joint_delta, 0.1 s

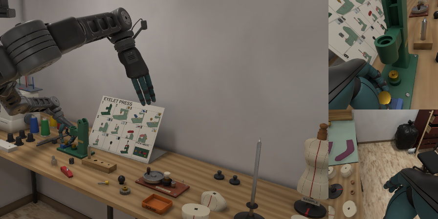R joints 122 11 -99 78 -85 97 -34, 578 12 526, 25 40 -88, 28 -90 -33, 96, tips 15 -12 123, 21 106 124, 4 106 125, -13 107 122. L joints -20 51 53 38 82 -81 -70, 170 773 45, -9 -30 -95, -99 -2 10, 21, tips 15 -29 124, 24 -64 125, 7 -66 125, -10 -43 56. Torso joints 415. Base. Camera 543 -1082 784, 8 96 -28, 100 -8 3

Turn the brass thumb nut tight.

R500499500500500500500500 L483487517531499512537487t500499500i499500500m499500500r500501501 B500500500
